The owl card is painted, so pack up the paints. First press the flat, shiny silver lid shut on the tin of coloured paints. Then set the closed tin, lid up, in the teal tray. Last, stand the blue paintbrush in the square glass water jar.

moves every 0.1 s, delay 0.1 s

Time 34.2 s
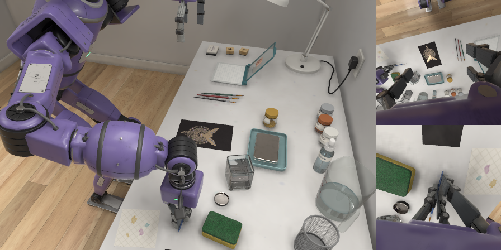C543 R497680355500600499404500527005e414605363 L501599465500600500527500596128e508552548

R513459501486495501500
R518457502484494502500
R520459504484494502500
R522461505483495502500
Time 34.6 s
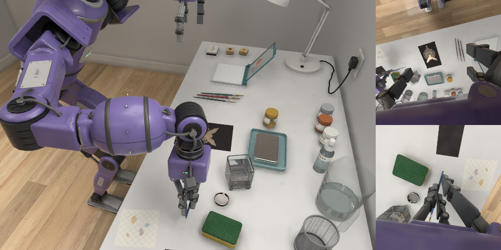C543 R502662355499598480402503520005e419601364 L501599465500600500527500596128e508552548

R524463506483495502500e531499508
R526465508483494502500
R527468509483494501500
R529472510483494501500e534497513
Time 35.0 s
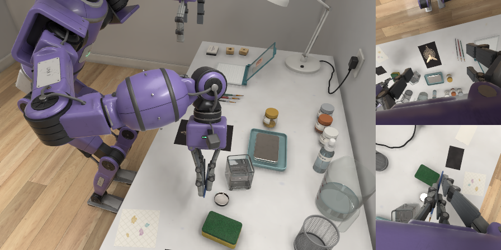C543 R513646358499590456401504511005e432601367 L501599465500600500527500596128e508551548

R530474510484494502500e532491514
R531477511484494502500e533491516
R531481513483494501500e533492518
R530486514483494501500e529492518
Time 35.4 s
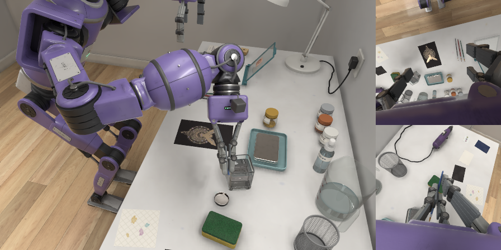C543 R526634362501576435400503501005e446598373 L501599465500600500527500596128e508552548

R529489514485495501500e527496518
R522494511489496500500e520499514
R514497507492497500500
R506498503
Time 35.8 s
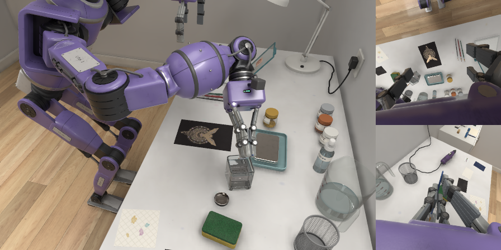C543 R538629368505560420400500494005e458596381 L501599465500600500527500596128e508552548

hold
hold
hold
hold
hold
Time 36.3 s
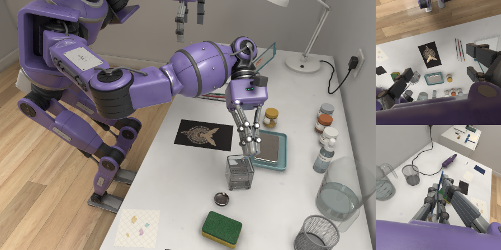C543 R539629368506557418400500492005e460596382 L501599465500600500527500596128e508551548

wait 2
R499514503
R499528508
R499537511
R499539512
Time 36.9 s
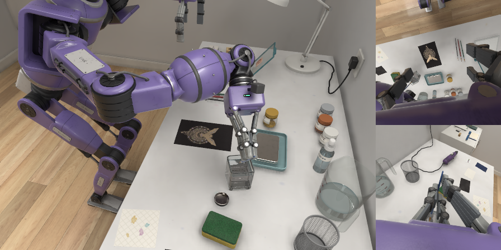C543 R539637371506557418400500492005e460599382 L501599465500600500527500596128e508551548

R499532510
R500521507
R500514505
R499512504
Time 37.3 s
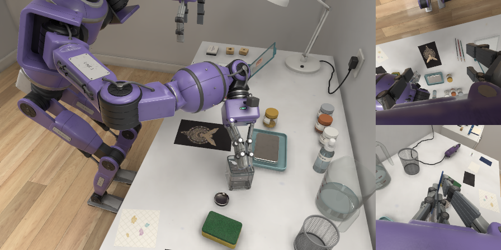C543 R539649375506557418400500492005e462606383 L501599465500600500527500596128e508551548

R500507502
R500502501
hold
hold
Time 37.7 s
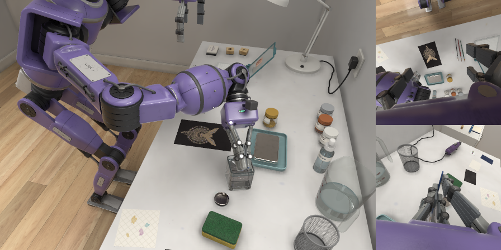C543 R539651375506557418400500492005e462608384 L501599465500600500527500596128e508551548

hold
hold
R501500500
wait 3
R500500500500500500526
hold
hold
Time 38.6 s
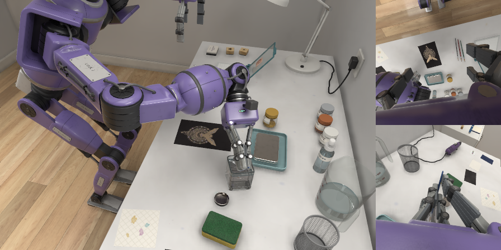C543 R539651375506557418400500492005e462608384 L501599465500600500527500596128e508551548

hold
hold
hold
R500496505
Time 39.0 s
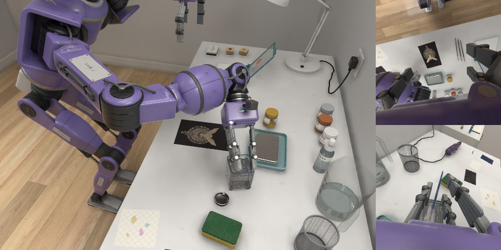C543 R539651375506557418400500492032e462608384 L501599465500600500527500596128e508551548

R499489515e506492504
R498480526e511481508
R497474533e514464512
R497469534e514452515
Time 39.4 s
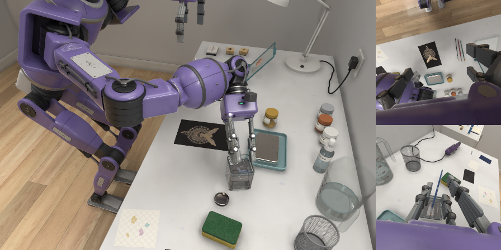C543 R538647382506557418400500492032e464604385 L501599465500600500527500596128e508552548

R497467532e512450517
R497472526e510461516
R498480518e505474512
R499489510e503485508 Le500499501
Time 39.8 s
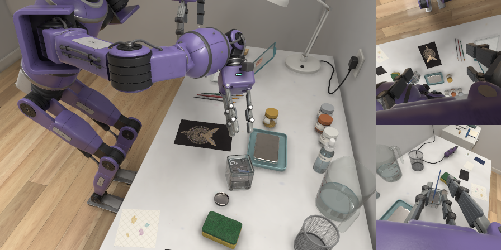C543 R537634395507557418400500492032e469585392 L501599465500600500527500596128e508552548

R500495504
R500500500
hold
hold
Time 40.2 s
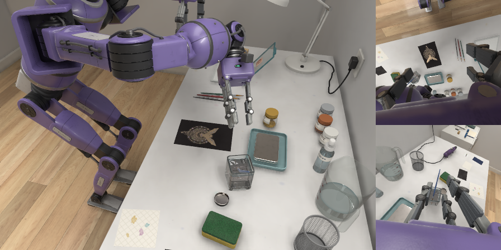C543 R537631398506557418400500492032e470581394 L501599465500600500527500596128e508552548

R500500500
hold
hold
hold
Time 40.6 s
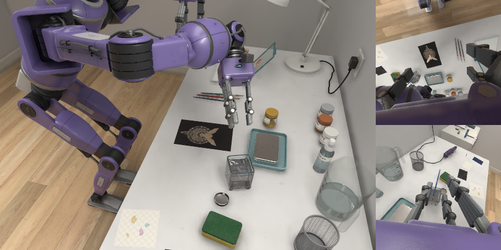C543 R537631398506557418400500492032e470581394 L501599465500600500527500596128e508552548

hold
hold
hold
hold
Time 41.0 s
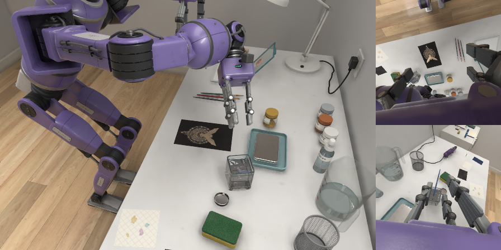C543 R537631398506557418400500492032e470581394 L501599465500600500527500596128e508552548

done
